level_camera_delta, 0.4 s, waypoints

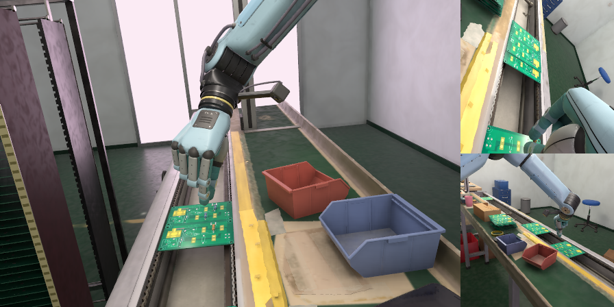R -62 226 515, -17 98 -4, -32 -9 -94, 0, tips 15 38 124, 16 56 126, 7 44 66, -10 41 59, -21 41 53. Camera 302, -3 30 95, 100 10 0

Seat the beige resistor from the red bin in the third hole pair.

R482495525491531534500t500507498i501493497m500500500r500500500l500500500
